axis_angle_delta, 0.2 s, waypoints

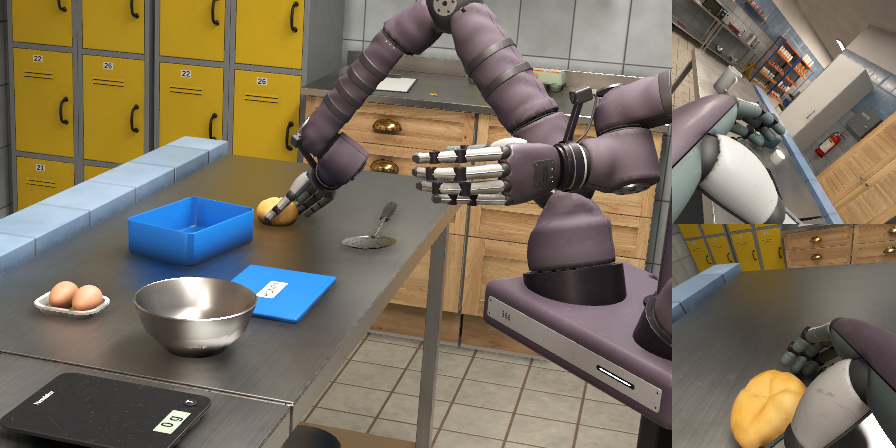R 308 -755 27, 47 -51 -72, -73 -69 1, 95, tips 15 -13 140, 21 97 141, 4 97 140, -11 100 135, -27 101 122. L 488 60 333, 65 -75 -11, -76 -64 -9, 114, tips 15 24 137, 21 -109 141, 4 -109 141, -13 -110 136, -28 -111 118. Camera 1284 1218 649, -47 -84 -28, -88 48 5

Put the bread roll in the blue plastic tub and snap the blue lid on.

right position: 0.0 0.0 0.6; rotation: 0.64 -0.77 0.07 0.7; gripper: 8.3; thumb: 0.0 0.6 0.0; index: 0.0 -0.7 0.0; middle: 0.0 -0.7 0.0; ring: -0.1 -0.9 0.0; little: 0.0 -0.4 -0.1
left position: 0.0 0.0 0.0
